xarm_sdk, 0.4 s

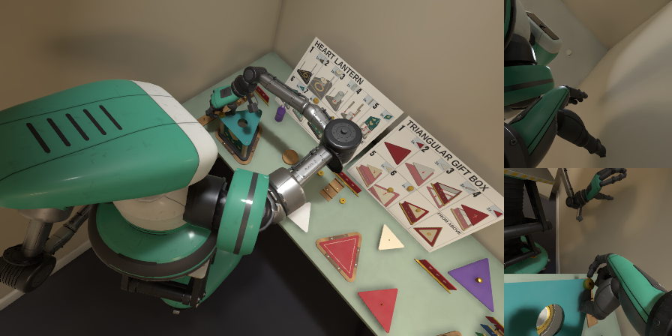R 427 -46 130, 2 1 -100, -35 94 1, 12, tips 16 28 106, 21 67 108, 6 44 71, -10 41 65, -21 40 58. L 223 304 240, 53 65 54, 3 62 -78, 96, tips 15 12 123, 21 -106 124, 4 -106 125, -13 -107 122, -28 -104 102. Base. Camera -99 -195 945, 40 0 -92, 22 -97 10
right.set_servo_cartesian([426.7, -45.7, 130.5, 179.6, 1.2, -159.5])
right.set_gripper_position(110)
right.move_thumb(15.5, 28.0, 106.2)
right.move_index(21.1, 66.7, 107.7)
right.move_middle(6.5, 44.2, 71.4)
right.move_ring(-10.1, 40.8, 64.7)
right.move_little(-21.0, 39.7, 58.3)
left.set_servo_cartesian([222.5, 304.5, 240.1, -55.3, 18.1, -27.0])
left.set_gripper_position(850)
left.move_thumb(15.1, 12.0, 123.1)
left.move_index(21.1, -105.7, 124.2)
left.move_middle(4.0, -106.3, 125.3)
left.move_ring(-12.5, -106.9, 121.6)
left.move_little(-28.1, -104.4, 102.2)
base.move(0.0, 0.0, 0.0)

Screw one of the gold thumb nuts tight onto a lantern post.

right.set_servo_cartesian([427.0, -45.8, 130.5, 179.6, 1.3, -159.6])
right.set_gripper_position(19)
right.move_thumb(7.3, 35.8, 105.6)
right.move_index(27.9, 57.6, 106.1)
right.move_middle(6.5, 44.2, 71.1)
right.move_little(-20.6, 39.7, 58.4)
left.set_servo_cartesian([222.5, 304.4, 240.2, -55.3, 18.1, -27.0])
base.move(0.3, 0.1, 0.0)
